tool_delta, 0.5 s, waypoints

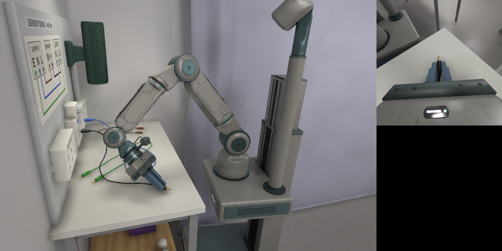R -79 482 706, 71 67 -21, -29 0 -96, 12. Base. Camera 507, 1 35 94, 100 -3 0

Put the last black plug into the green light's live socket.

R524458402458477540488 B500500500
